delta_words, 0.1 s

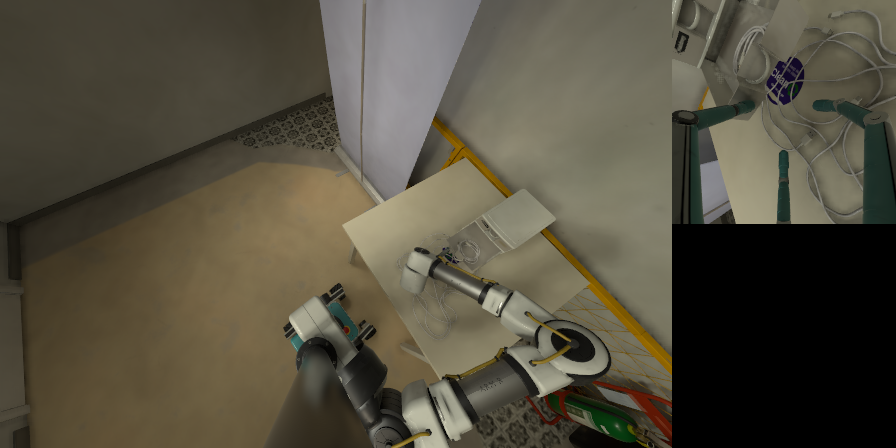R 427 939 233, 61 67 42, -55 74 -39, 90, tips 0 -51 199, 44 26 200, -45 25 200. Base. Camera 1777, 0 93 38, 100 0 0

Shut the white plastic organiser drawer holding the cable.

R right 37 away 22 tipaway 0 close 1t500500500i500500500m500500500
